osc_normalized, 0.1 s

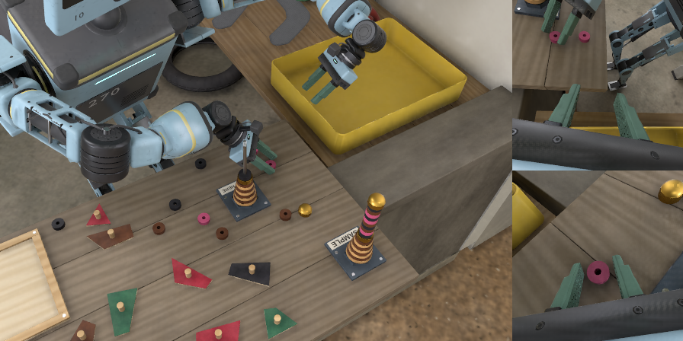R 493 193 19, 54 46 -70, 65 -76 0, 41. L 443 389 116, -27 -65 -71, -93 37 1, 48. Base. Camera 1081 -413 1033, -46 43 -78, 67 74 1

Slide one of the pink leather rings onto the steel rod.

[0.000, 0.000, 0.000, 0.000, 0.000, 0.000, 0.59, 0.000, 0.000, 0.000, 0.000, 0.000, 0.000, 0.13, 0.000, 0.000, 0.000]
